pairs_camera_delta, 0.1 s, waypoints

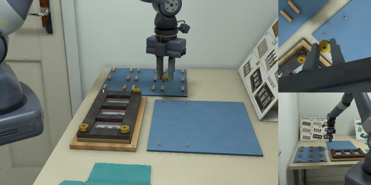R 81 -50 1094, 1 92 40, 87 18 -46, 24. Base. Camera 480, -2 -92 -40

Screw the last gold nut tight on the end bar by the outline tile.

position x=-108 y=-2 z=+7 rotation rx=-0.2 ry=-16.4 rz=-6.5 grip=-2 | base forward=+1 left=+0 turn_left=+0.0
